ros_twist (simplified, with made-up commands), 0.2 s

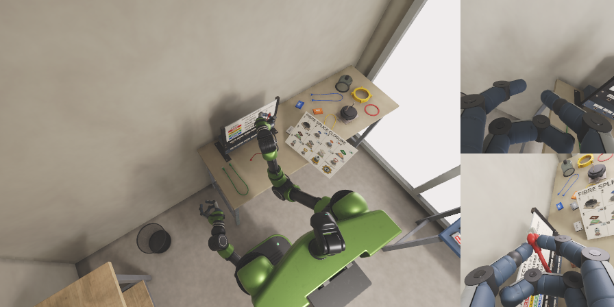R 679 -279 1421, 49 -69 -54, -85 -25 -46, 0, tips 0 -14 147, 12 8 143, -12 -22 97. L 509 240 1205, 92 10 -39, 22 -94 27, 0, tips 0 13 145, 12 -21 147, -12 21 97. Base. Camera 98 263 2552, 40 -20 -89, -53 -85 -5

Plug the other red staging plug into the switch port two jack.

right_twist: {linear: {x: 0.023, y: 0.096, z: 0.000}, angular: {x: 0.01, y: 0.00, z: 0.09}}
right_gripper: {position: 0.000}
right_thumb: {thumb_x: 0.000, thumb_y: 0.000, thumb_z: 0.000}
right_index: {index_x: 0.000, index_y: 0.000, index_z: 0.000}
right_middle: {middle_x: 0.000, middle_y: 0.000, middle_z: 0.000}
left_twist: {linear: {x: 0.000, y: 0.000, z: 0.000}, angular: {x: 0.00, y: 0.00, z: 0.00}}
left_gripper: {position: 0.000}
left_thumb: {thumb_x: 0.000, thumb_y: 0.000, thumb_z: 0.000}
left_index: {index_x: 0.000, index_y: 0.000, index_z: 0.000}
left_middle: {middle_x: 0.000, middle_y: 0.000, middle_z: 0.000}
cmd_vel: {linear: {x: -0.008, y: -0.046}, angular: {z: -0.09}}
